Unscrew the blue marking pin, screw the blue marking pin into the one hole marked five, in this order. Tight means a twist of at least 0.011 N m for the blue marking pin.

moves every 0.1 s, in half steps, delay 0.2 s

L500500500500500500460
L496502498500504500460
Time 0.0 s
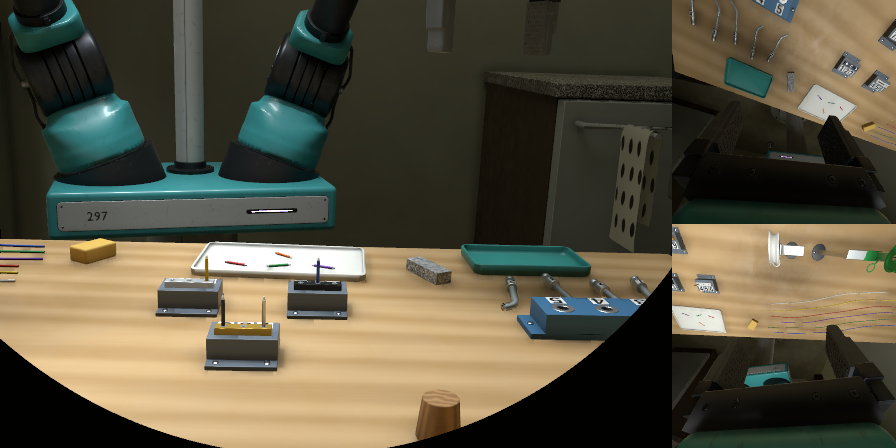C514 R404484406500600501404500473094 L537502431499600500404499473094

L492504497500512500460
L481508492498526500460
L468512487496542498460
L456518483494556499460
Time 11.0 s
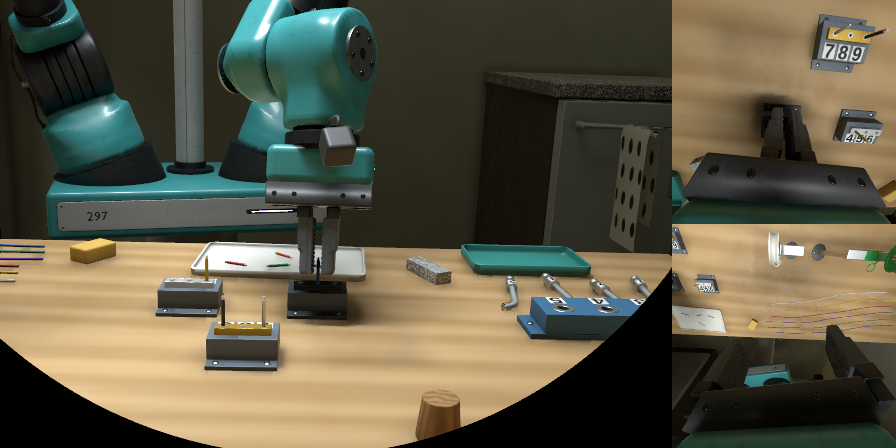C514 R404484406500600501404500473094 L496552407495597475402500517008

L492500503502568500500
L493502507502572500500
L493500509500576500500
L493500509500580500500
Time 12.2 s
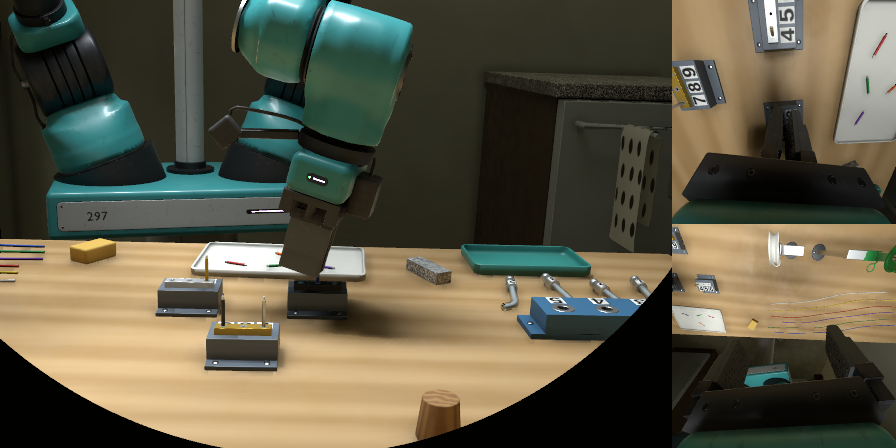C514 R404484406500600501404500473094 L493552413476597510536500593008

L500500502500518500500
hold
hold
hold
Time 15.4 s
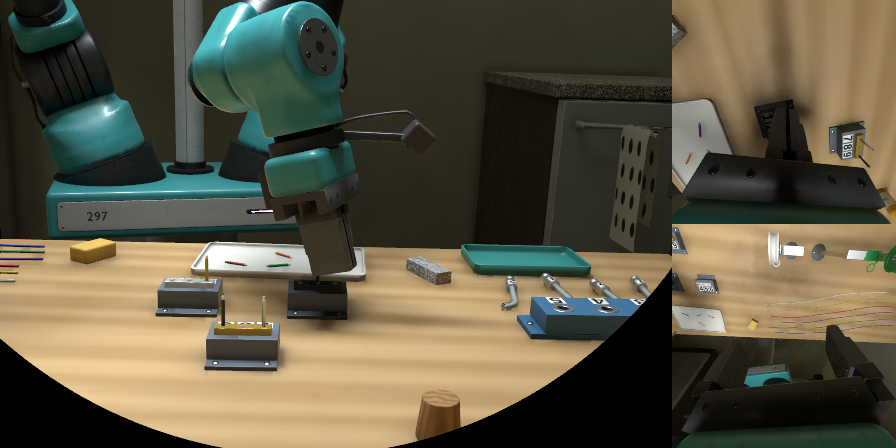C514 R404484406500600501404500473094 L501552410525597493476499403002

L497500512500414498500
L495500513500418498500
L495500509500440500500
L497500506500464500500
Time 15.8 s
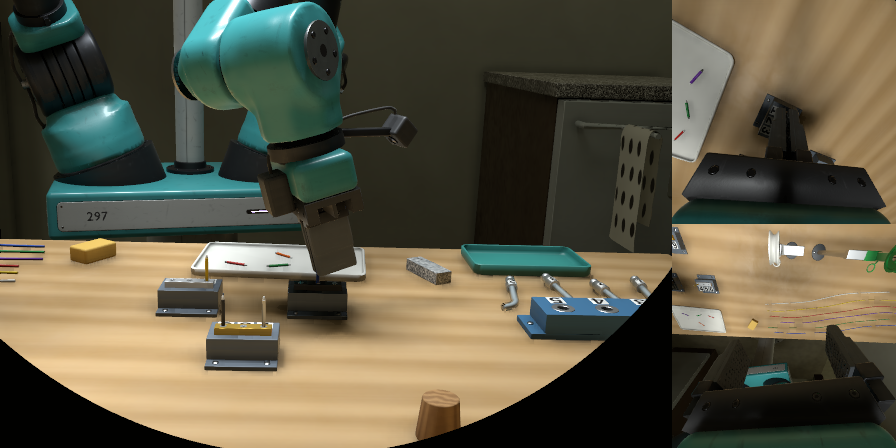C514 R404484406500600501404500473094 L500552413523597512547500412002

L498500502502486500500
L500500502502496500500
hold
hold
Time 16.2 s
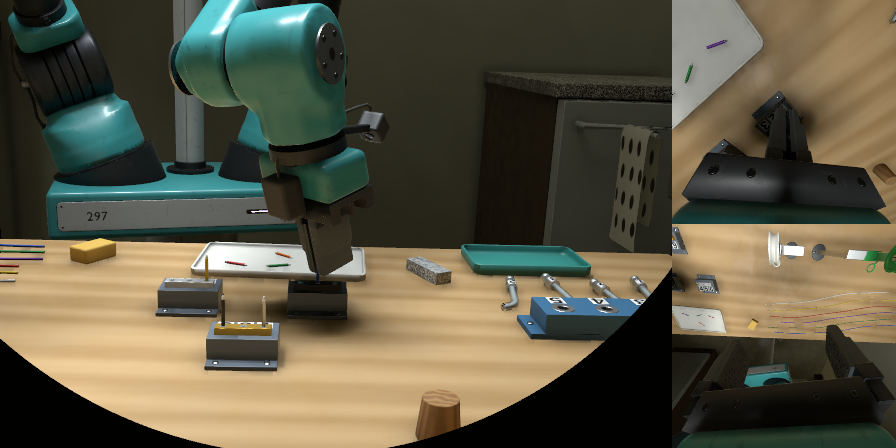C514 R404484406500600501404500473094 L500552414519597517567500425002

L502500500500514500510
L502500498500530500507
L503500494500554500500
L505500489500574500500
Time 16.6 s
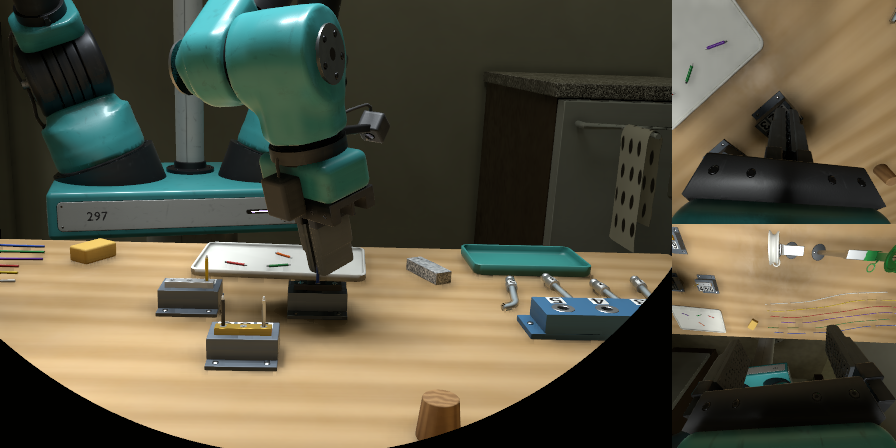C514 R404484406500600501404500473094 L500552414520597516562500421011

L505500487500584500500
L503500488502586500500
L501500488500584500500
L499500488500584500500
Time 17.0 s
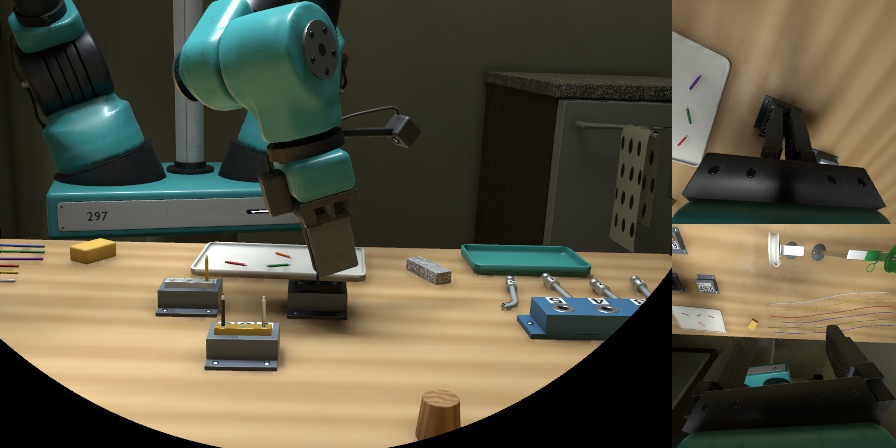C514 R404484406500600501404500473094 L501552412525597504518500402008

L495500488500586500500
L493500489500586500500
L493500491500584500500
L493500493500586500500
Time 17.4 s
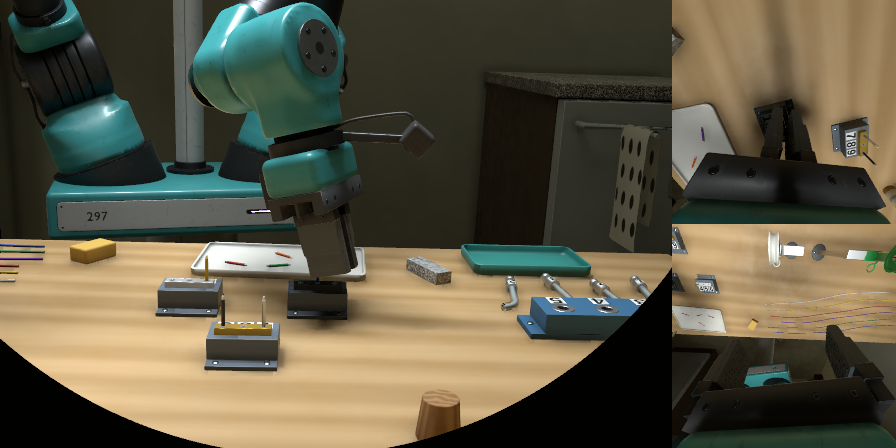C514 R404484406500600501404500473094 L500552409523597488455500411008

L493498495500584500500
L489500495500582500500
L489500495502576500500
L490500497502572500500
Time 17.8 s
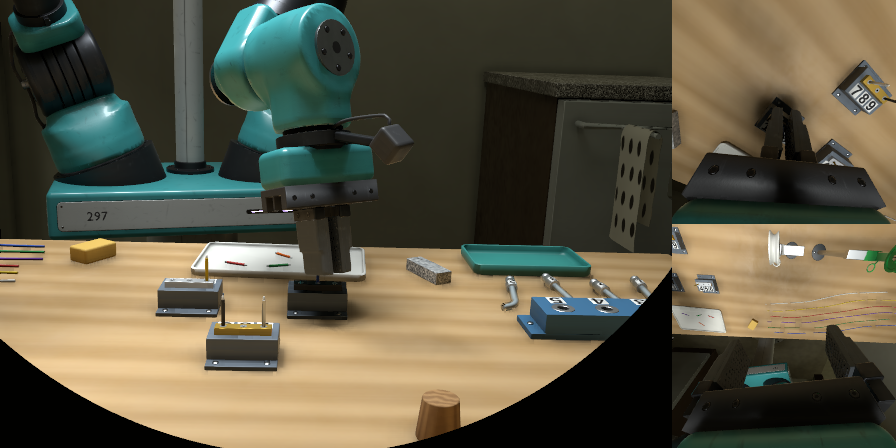C514 R404484406500600501404500473094 L499552408509597476407500463008

L490500499500570500500
L490500501500568500500
L492500503500566500500
L492500505502568500500
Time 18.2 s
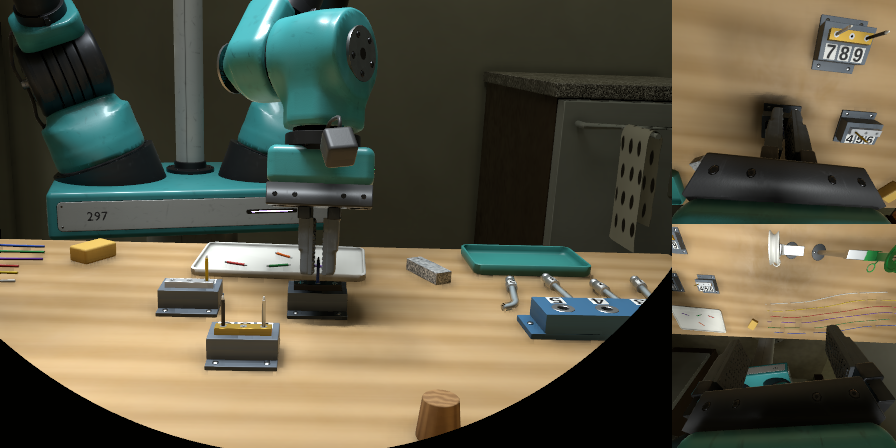C514 R404484406500600501404500473094 L496552407496597474401500516008

L492500505502568500500
L490500505502570500500
L493500507500574500500
L493500509500580500500
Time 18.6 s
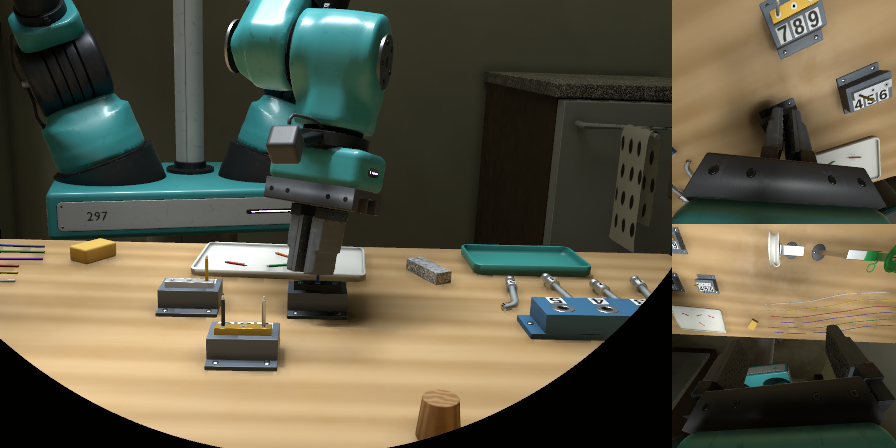C514 R404484406500600500404500473094 L494552408484597480422500562008

L495500509500582500500
L495500511502584500500
L497500512502586500500
L499500512500586500500
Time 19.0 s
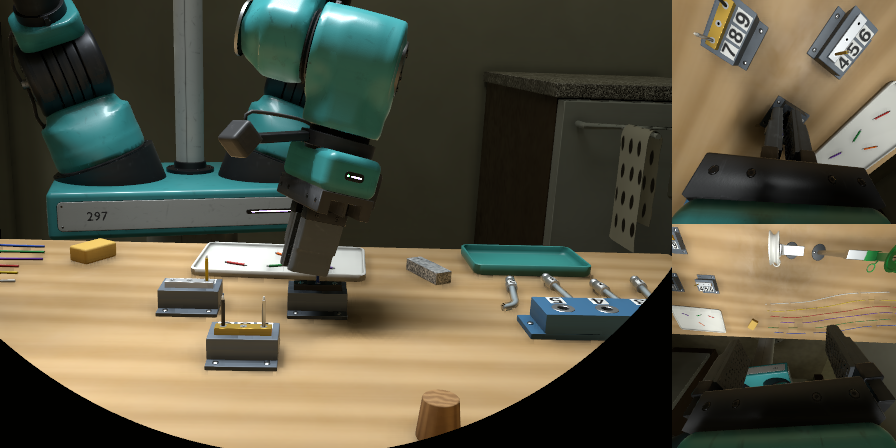C514 R404484406500600500404500473094 L493552410476597490464500593008

L501502512500588500500
L501502510500580500500
L503500506500560500500
L502500504502536500500
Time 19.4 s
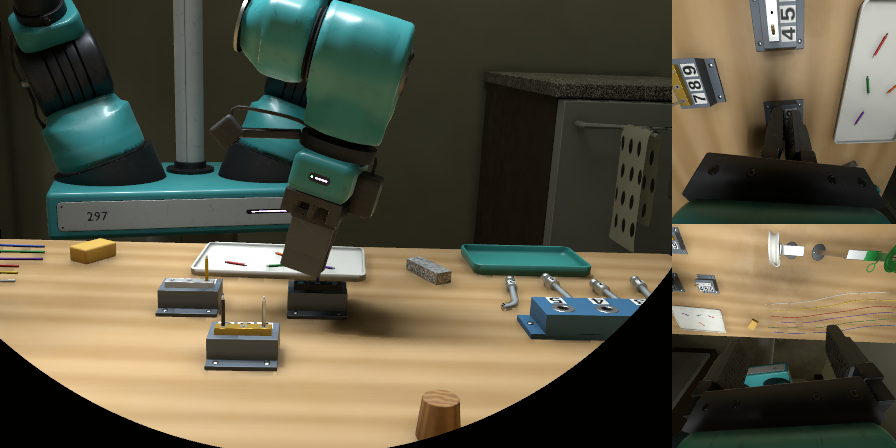C514 R404484406500600500404500473094 L493552413476597509535500594008

L500500502502516500500
hold
hold
L502500500498498500492
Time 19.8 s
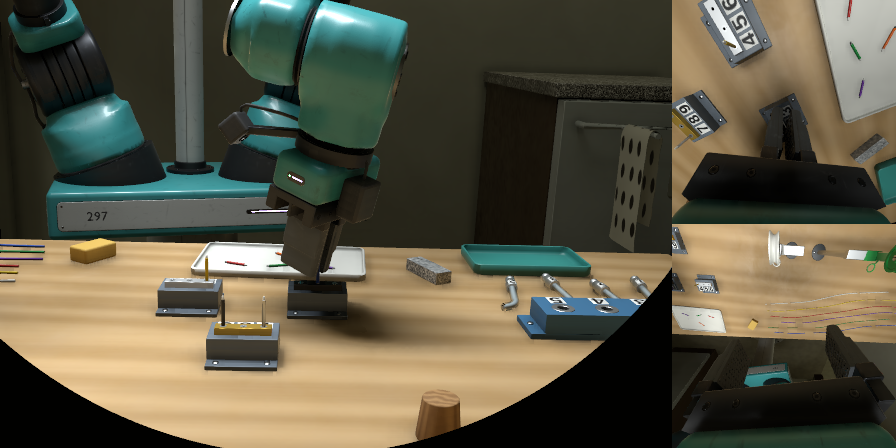C514 R404484406500600501404500473094 L493552413479596515557499582008

L500500498498488500500
L500500496500472500500
L497500492500448500500
L497500490500426500500
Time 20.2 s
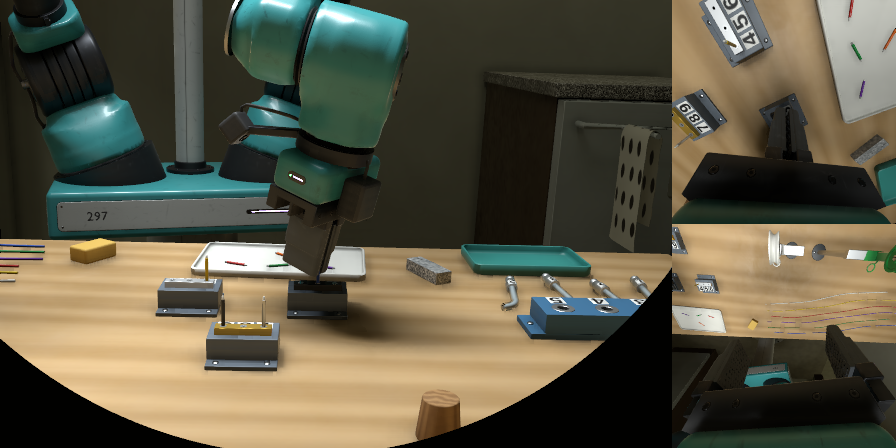C514 R404484406500600501404500473094 L493552413478597513551500586002

L499500488500416500500
L501500486500414500500
L503500488500416500500
L505500487498416498500
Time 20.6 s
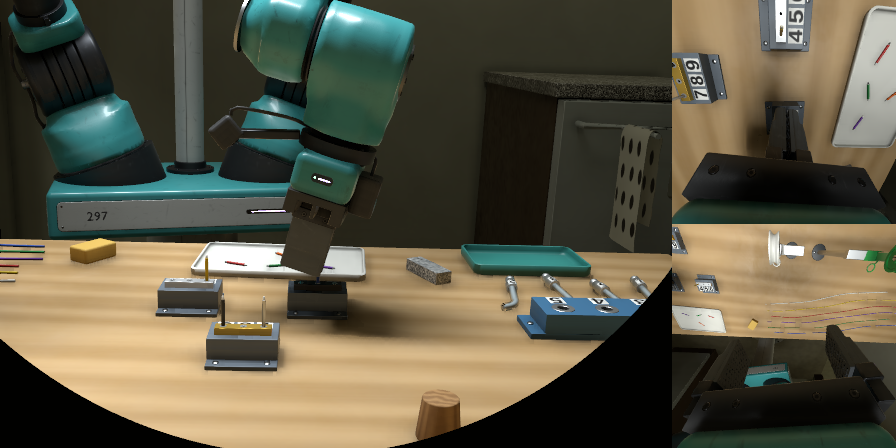C514 R404484406500600501404500473094 L493552411474596502505500600002

L507500489498418498500
L507500489500420500500
L509500491500426500500
L509500493498430500500
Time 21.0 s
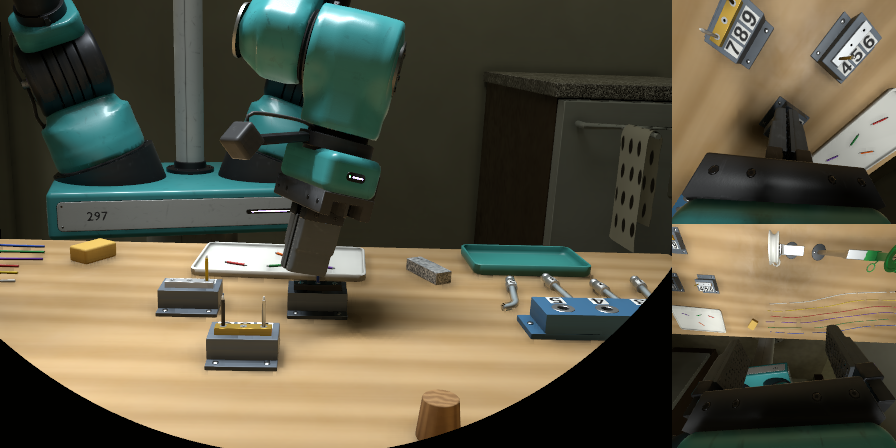C514 R404484406500600501404500473094 L493552409478597486445500583002

L510498495498430500500
L510500495500432500500
L512500497500432500500
L512498499500432500500
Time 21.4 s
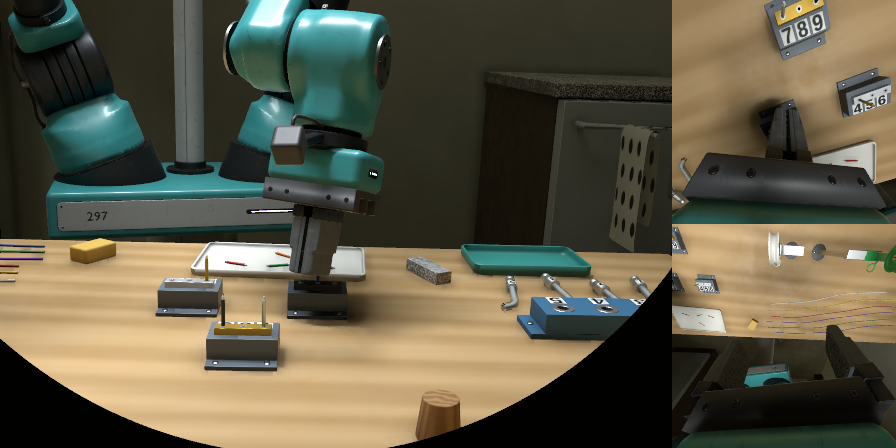C514 R404484406500600501404500473094 L495552407490597476407500537002

L512500499500432500500
L510500501500430498500
L512500503498424498500
L511500505498420500500
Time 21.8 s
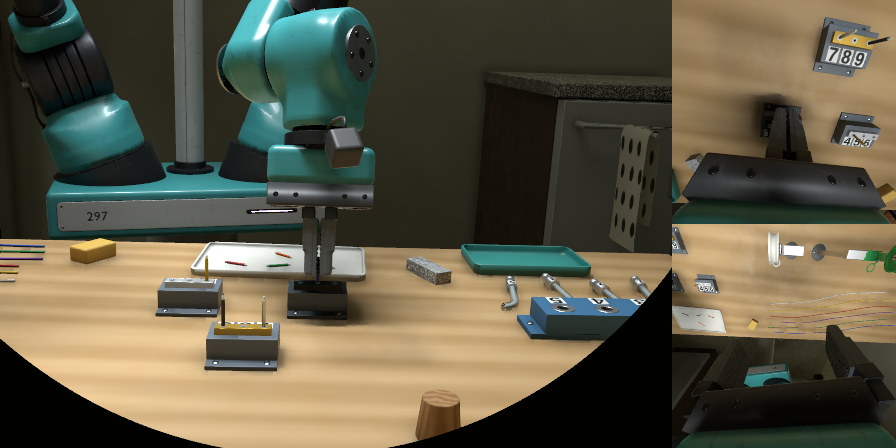C514 R404484406500600501404500473094 L497552407503597475401499486002

L511500507500416500500
L509500509500414500500
L509500509500414500500
L507500511500414500500
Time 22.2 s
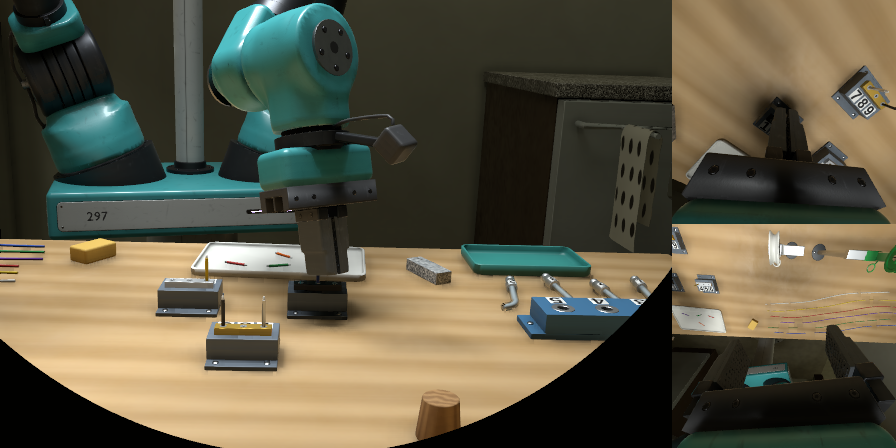C514 R404484406500600501404500473094 L500552408518597481427500431002

L505500512500414500500
L501500512500412500500
L499500512500414500500
L497500512498416498500
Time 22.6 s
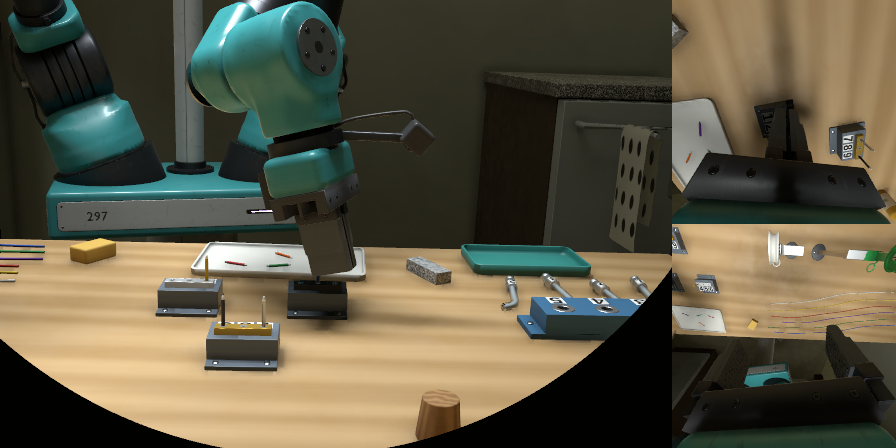C514 R404484406500600501404500473094 L501552410525597494476500403002

L495500511498416500500
L495500511500418500500
L495500507500442500500
L496500504500466500500
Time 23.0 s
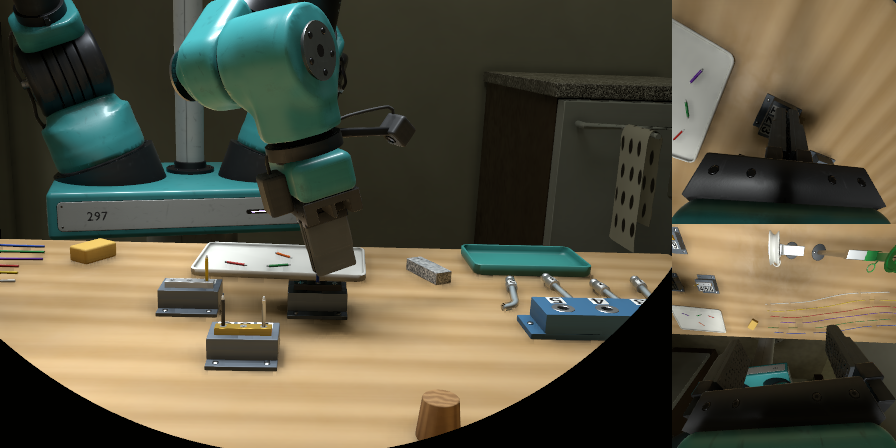C514 R404484406500600500404500473094 L500552413524597510541500409002

L498500502500484500500
hold
hold
L500500498500512500510
